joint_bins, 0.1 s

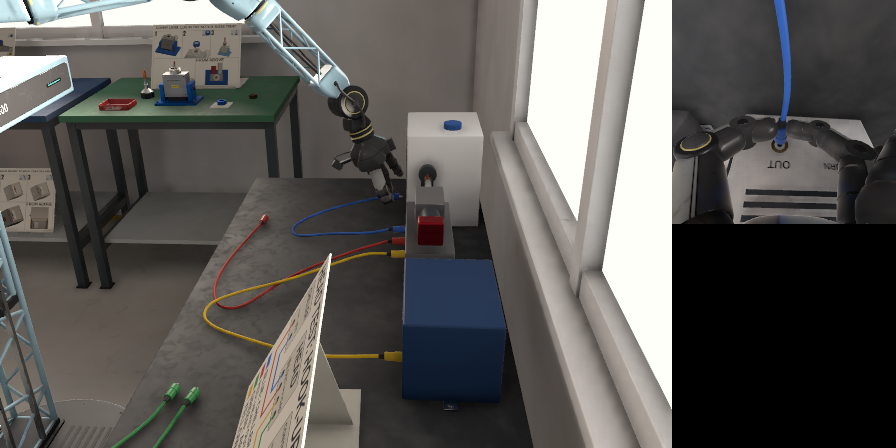R joints -37 78 -16 63 8 21 -61, 884 397 51, 37 1 -93, 0 100 1, 7, tips 0 -19 157, 30 131 150, 0 12 159, -30 123 158. Torso joints 770. Camera 910 -1201 749, -10 90 -43, 100 9 -4

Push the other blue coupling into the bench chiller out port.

129 129 128 126 128 129 128 0 128 128 128 128 128 128 128 128 128 128 128 128 128
